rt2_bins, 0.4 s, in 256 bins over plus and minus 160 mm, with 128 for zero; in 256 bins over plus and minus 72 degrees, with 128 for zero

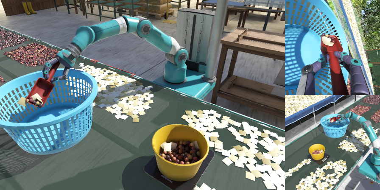R 719 -177 226, 87 -2 -49, 44 -42 79, 11, tips 0 -13 121, 10 10 122, -10 15 122. Camera 1053 545 608, -65 -52 -55, -62 79 -2

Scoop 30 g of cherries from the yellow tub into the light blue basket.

0 128 128 128 82 135 153 255 128 128 128 128 128 128 128 128 128
